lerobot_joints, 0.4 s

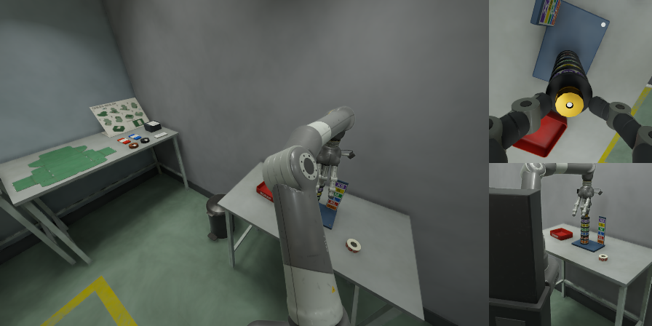R joints -21 46 -67 72 7 107 119, 652 -163 1030, -3 1 -100, -97 23 3, 40, tips 0 -33 175, 30 124 157, 0 31 178, -30 124 157. Torso joints 658. Base. Camera 28 161 1544, 82 4 -57, 4 -100 0
{"j1.pos": -20.9, "j2.pos": 46.1, "j3.pos": -66.8, "j4.pos": 72.3, "j5.pos": 6.9, "j6.pos": 107.0, "j7.pos": 119.1, "grip.pos": 27, "thumb_x.pos": 0.0, "thumb_y.pos": -32.9, "thumb_z.pos": 175.3, "index_x.pos": 30.3, "index_y.pos": 124.1, "index_z.pos": 156.9, "middle_x.pos": 0.0, "middle_y.pos": 30.8, "middle_z.pos": 177.8, "ring_x.pos": -30.3, "ring_y.pos": 124.1, "ring_z.pos": 156.9, "t1.pos": 657.7, "forward.pos": 0.0, "left.pos": 0.0, "turn_left.pos": 0.0}

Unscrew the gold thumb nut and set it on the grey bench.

{"j1.pos": -23.6, "j2.pos": 53.7, "j3.pos": -79.8, "j4.pos": 72.8, "j5.pos": 14.7, "j6.pos": 115.5, "j7.pos": 156.8, "grip.pos": 27, "thumb_x.pos": 0.0, "thumb_y.pos": -33.1, "thumb_z.pos": 175.2, "index_x.pos": 30.3, "index_y.pos": 124.1, "index_z.pos": 156.8, "middle_x.pos": 0.0, "middle_y.pos": 30.9, "middle_z.pos": 177.8, "ring_x.pos": -30.3, "ring_y.pos": 124.1, "ring_z.pos": 156.8, "t1.pos": 657.8, "forward.pos": 0.0, "left.pos": 0.0, "turn_left.pos": 0.0}
